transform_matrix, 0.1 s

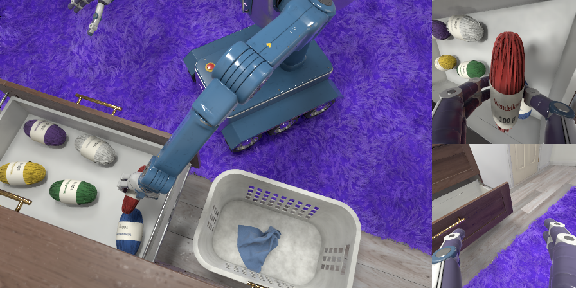R 628 -232 631, 85 20 -48, 14 -98 -16, 126, tips 0 -75 146, 12 74 147, -12 74 147. L 693 360 532, 38 -25 -89, -62 64 -45, 37, tips 0 30 144, 12 -25 145, -12 -24 145. Camera 574 670 1512, -16 -32 -93, -90 44 0
right matrix: 0.500 0.139 0.855 0.628 -0.068 -0.978 0.198 -0.232 0.863 -0.157 -0.479 0.631; gripper: 0.126; thumb: 0.000 -0.075 0.146; index: 0.012 0.074 0.147; middle: -0.012 0.074 0.147
left matrix: -0.684 -0.620 0.385 0.693 -0.724 0.642 -0.253 0.360 -0.090 -0.452 -0.888 0.532; gripper: 0.037; thumb: 0.000 0.030 0.144; index: 0.012 -0.025 0.145; middle: -0.012 -0.024 0.145

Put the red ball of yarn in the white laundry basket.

right matrix: 0.499 0.139 0.856 0.628 -0.068 -0.978 0.198 -0.232 0.864 -0.157 -0.478 0.631
left matrix: -0.644 -0.649 0.405 0.686 -0.764 0.575 -0.293 0.399 -0.043 -0.498 -0.866 0.563; gripper: 0.023; thumb: 0.000 0.003 0.134; index: 0.012 -0.004 0.137; middle: -0.012 -0.003 0.138
